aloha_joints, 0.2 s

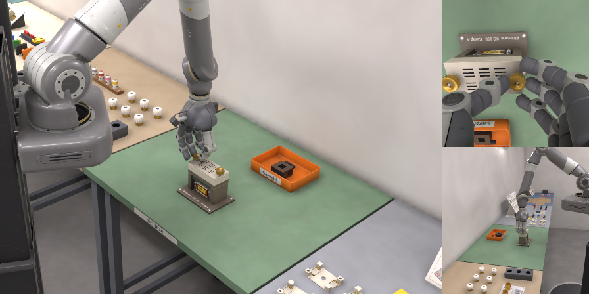R joints -22 47 12 118 -35 22 -60, 441 251 129, 0 0 -100, -40 92 0, 20, tips 0 -20 175, 30 14 176, 0 24 178, -30 12 176. Torso joints 964. Base. Camera 63 -1297 1123, 24 82 -52, 97 -25 4
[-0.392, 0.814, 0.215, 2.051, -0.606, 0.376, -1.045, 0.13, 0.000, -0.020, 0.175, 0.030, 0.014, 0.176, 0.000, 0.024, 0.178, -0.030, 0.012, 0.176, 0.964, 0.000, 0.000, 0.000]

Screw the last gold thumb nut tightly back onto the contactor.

[-0.474, 0.805, 0.128, 2.052, -0.408, 0.350, -0.692, 0.04, 0.000, -0.009, 0.171, 0.030, 0.013, 0.176, 0.000, 0.013, 0.175, -0.030, 0.011, 0.176, 0.964, 0.000, 0.000, 0.000]
